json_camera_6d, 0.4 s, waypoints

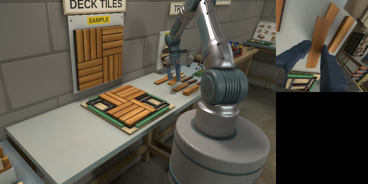R 249 -79 1363, 18 94 30, 84 2 -54, 34. Base. Camera 582, 5 -90 -43
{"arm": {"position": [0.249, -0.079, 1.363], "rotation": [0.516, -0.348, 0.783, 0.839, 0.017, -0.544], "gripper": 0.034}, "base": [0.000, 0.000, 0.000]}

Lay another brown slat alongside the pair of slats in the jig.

{"arm": {"position": [0.127, -0.069, 1.286], "rotation": [0.127, -0.417, 0.900, 0.968, -0.147, -0.204], "gripper": 0.028}, "base": [0.000, 0.000, 0.000]}
